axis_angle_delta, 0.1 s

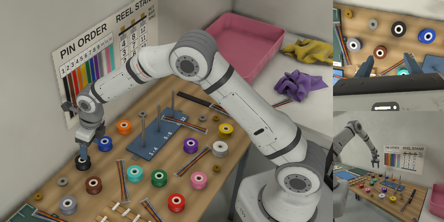R 533 -424 939, 11 -9 -99, -64 -76 0, 70. Base. Camera 627 495 1896, -27 -70 -66, -93 36 1

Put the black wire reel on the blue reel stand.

position: 1.3 -4.0 -3.7; rotation: -0.23 -0.17 -0.96 6.3
